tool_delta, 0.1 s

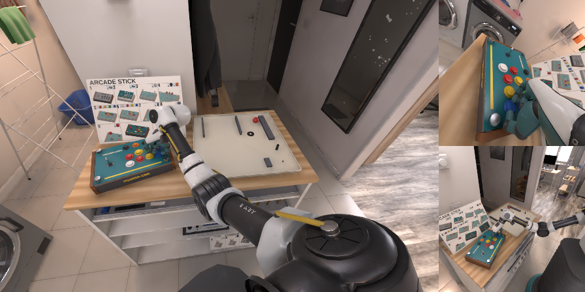R -246 550 529, 0 100 0, -99 0 13, 10, tips 18 29 107, 18 63 108, 7 45 63, -10 43 56, -22 42 51. Base. Head -38 42. Camera 611, 1 69 73, 100 -2 0

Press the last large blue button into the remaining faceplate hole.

R501499510500500500490t500507497i501492496m500499500r500499500l501499500 B500500500
